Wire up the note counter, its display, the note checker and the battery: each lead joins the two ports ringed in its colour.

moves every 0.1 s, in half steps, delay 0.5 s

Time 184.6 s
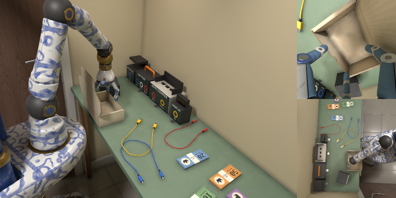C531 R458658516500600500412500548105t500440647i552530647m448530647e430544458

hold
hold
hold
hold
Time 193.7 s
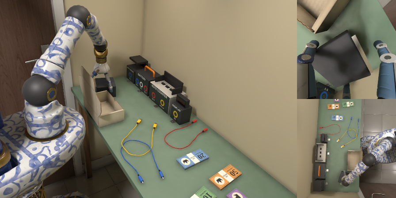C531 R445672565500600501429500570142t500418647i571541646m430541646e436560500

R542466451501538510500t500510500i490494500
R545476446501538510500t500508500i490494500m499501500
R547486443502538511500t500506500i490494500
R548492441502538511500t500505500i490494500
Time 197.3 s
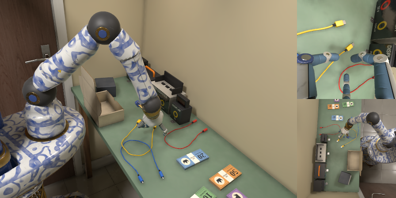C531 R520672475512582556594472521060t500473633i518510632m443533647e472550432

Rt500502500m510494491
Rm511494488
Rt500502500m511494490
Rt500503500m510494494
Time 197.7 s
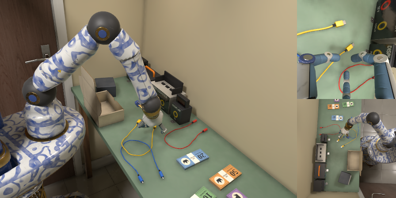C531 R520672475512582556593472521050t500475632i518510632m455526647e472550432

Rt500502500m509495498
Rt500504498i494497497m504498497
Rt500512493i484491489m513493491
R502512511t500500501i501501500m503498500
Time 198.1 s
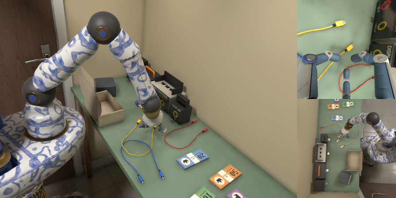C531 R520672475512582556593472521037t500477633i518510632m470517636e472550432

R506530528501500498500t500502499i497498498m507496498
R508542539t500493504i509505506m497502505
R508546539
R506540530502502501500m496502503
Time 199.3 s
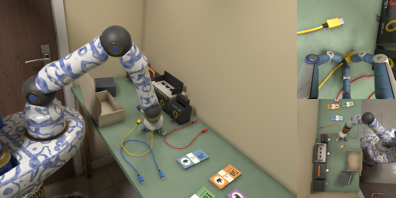C531 R522684484513582556594472520025t500480632i518510632m483511632e481560433

Ri496497500m503497500
Rt500504501i496497500m503497501
Rt500499501i500501500m503497501
Rt500500499i499499499m500499500
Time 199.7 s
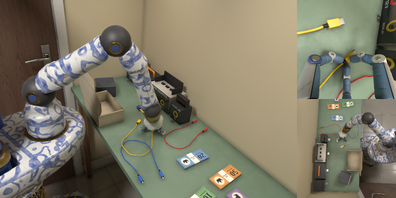C531 R522684484513582556594472521018t500484632i515509633m485510632e480560434

Rt500503497i494497496m504497496
hold
R500500500
R500494500i497498500
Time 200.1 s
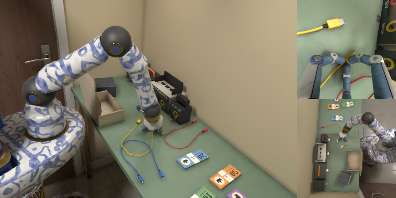C531 R522684485513582556594471520011t500488633i512507633m489507633e481560433

R502482501
R500468500t500503499
R498458499t500504498i497498498m503497498
R498458499t500504498i496498497m504496497
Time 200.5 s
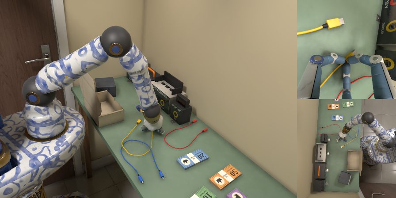C531 R522684485513582556594471520007t500488632i510506630m490507631e481560433

R500474500t500504498i496498497m506496497
Rt500504498i496498498
Rt500505497i496497497m507496495
Rt500506497i495497497m508495495
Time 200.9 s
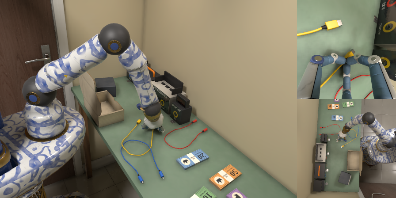C531 R522681485513582556593471520005t500489631i508504631m491506631e479558434

Rt500506496i494496496m509494494
Rt500507496i493496495m509494493
R498498499500504500500t500508495i492495494m510493492
R497496498503510502500i491495494m511493491
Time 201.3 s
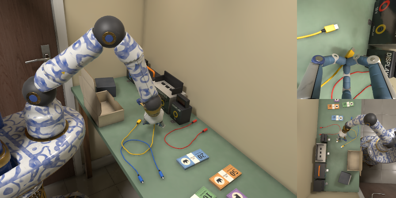C531 R522675485513582556594471520001t500491631i506503629m492505631e475553435

R495492497505518503500
R494490494509526504500t500509494i491494493m512492490
R494486494511530505500
R494484494511532505500
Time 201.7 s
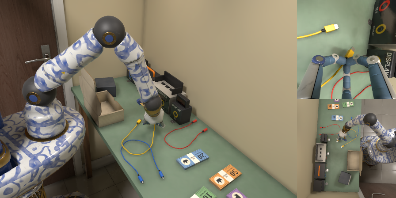C531 R522675485513582556594471520001t500491632i505503630m492506632e475553435

R498486499511534505500
R503488502512536503500
R510492507512536503500
R514498512512536500500
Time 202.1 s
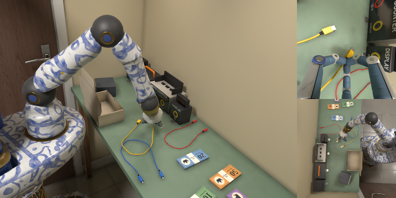C531 R521674484519580557596472508000t500491632i505503630m492506632e474552432

R517504514510536499500
R519504515508536496500
R519506515508536496500t500511493i489493491m514491488
R519508515507536493500t500512491i487492489m515490486
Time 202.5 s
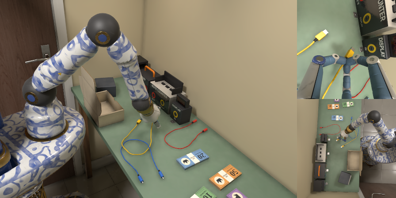C531 R521671483530576558595476482000t500491632i505503630m492506632e472550428

R519510515507534493500t500513490i486491487m517489484
R518508517504530493500e500512565
R517512514505524496500e492514585
R515510514504520498500e478514606
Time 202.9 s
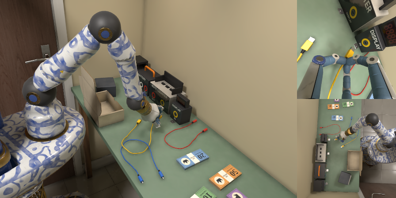C531 R525671486545572554587478457000t500491632i505503630m492506632e472550436

R513504513502512497500e477510586
Re486506543
Rt500511492i488492490m515490487
R500498500t500509493i490494492m512492489
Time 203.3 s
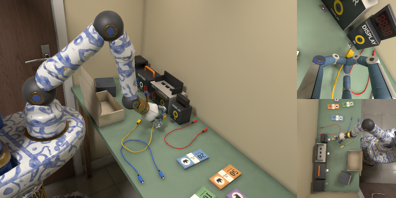C531 R529673489559567545574477436000t500492632i505503631m492506633e473552449

hold
hold
hold
R512502508502504497500e494512534
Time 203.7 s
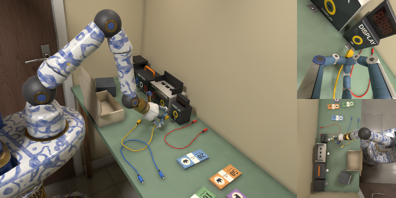C531 R532674491564565540567477430000t500492632i505503631m492506633e470555464

R522504517504506493500e484526571
R526506522504506493500t500510493i489493491m513491488e475534589
R521504519504506493500t500512492i488492490m515490487e471536584
R517500514t500513491i486492488m516489485e478526555
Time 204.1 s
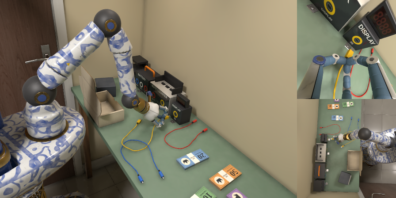C531 R532674491565565540567477430000t500492632i505503631m492506633e469555464

R513500509t500513490i485491487m517489484e491512525
R511500505t500512491i487492489m516490486
R510500507t500510493i490493492m513491489
R512500508
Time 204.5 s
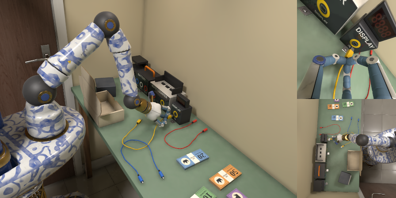C531 R536675494568561540564476427000t500492632i505503631m492506633e467559476

R512498508
R510498507t500511492i489493490m514491487
Rt500512491i487492489m515490486
Rt500513490i486491487m517489484
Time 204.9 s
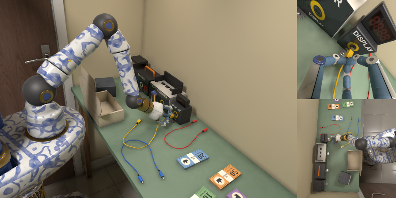C531 R539675496570560539563476426000t500492633i505504631m492506633e465563483

Ri485491486m518488483
hold
R508500505
R513500509
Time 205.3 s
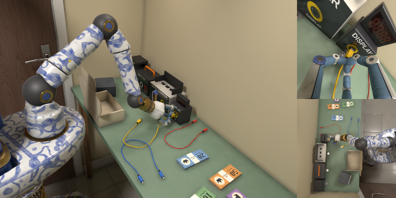C531 R540675497570560539563476426000t500492633i505504631m492506633e465563483

R518498512
R522500514
R523500515
R523500515
R525502516
R523502513
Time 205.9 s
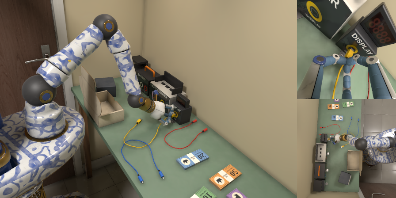C531 R541675497569560539563476426000t500492632i505504631m492506633e465563483

R516502508
R507502504
R505502503
hold
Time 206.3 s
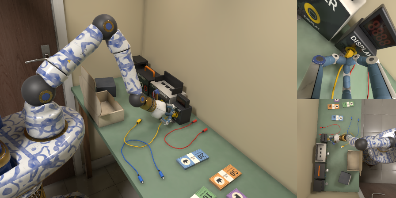C531 R542675498569561539563476426001t500491632i505503630m491505633e465563483

hold
R506502502
R503502499i486491487m518489484
Rt500509493i491494492m513492489
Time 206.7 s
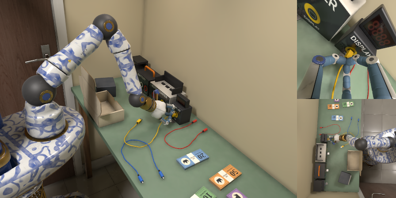C531 R542674498570560539563476426000t500491632i505503630m491505633e465563483

Rt500500498i501500499m503498496
Rt500493500i509505502m495502499
R502502501t500492500i509505502m494503500
Rt500492501m493504501
Rt500497501m497502501
hold
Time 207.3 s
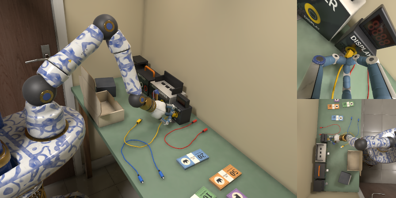C531 R542674498570560539563476426000t500491632i505503631m492505633e465563483

Rt500501500
hold
hold
R490484493t500496500i504503500m496502500
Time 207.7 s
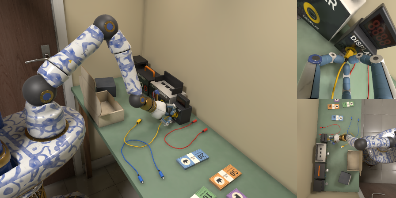C531 R542675498570560539563476426017t500483632i513508632m486508632e465564483

R478468486500498500500
R470458483496490502500i504502500
R466462482491482506500
R457470481488474507500
R449480483487470508500
R442496486485468509500e491468463
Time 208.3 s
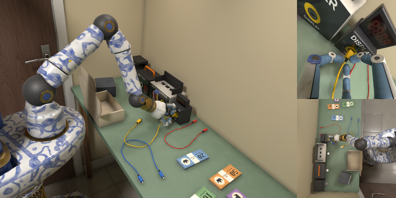C531 R541673497570560539563476426021t500481632i515509632m484509632e463560482

R437508490484466506500e493478471
R433512489484466506500
R430512490484468506500
R427510488484468506500
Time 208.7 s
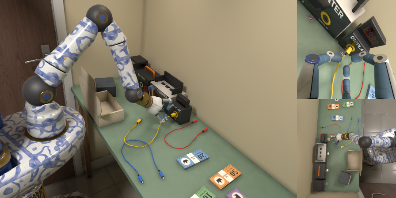C531 R534666494563564544571474435026t500479632i518510632m482510633e460553476

R424510488485468505500
R425516487487470506500
R434524488488474504500
R455536492489480502500
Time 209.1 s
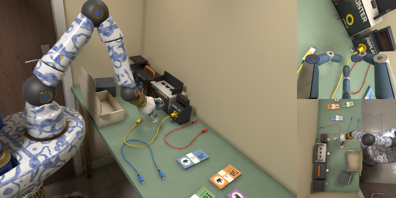C531 R521667492549572549585472456026t500479632i518510632m482510633e458548471

R473542497492484502500
R488530500
R498512499
hold
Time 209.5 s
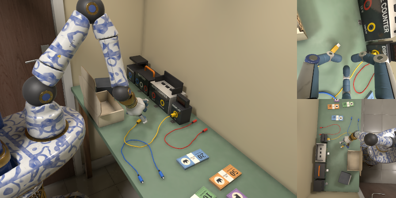C531 R505670489536579550593471479026t500479632i518510632m482510633e454545469

hold
R506510513
R512520525
R514526526
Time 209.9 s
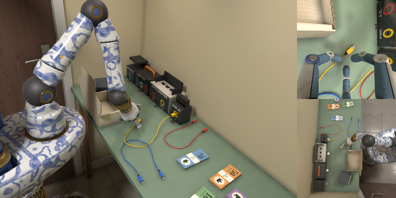C531 R498677488529582549595471492026t500479632i518510632m482510633e457549473

R511526519
R507524512
R506520506
R503510502
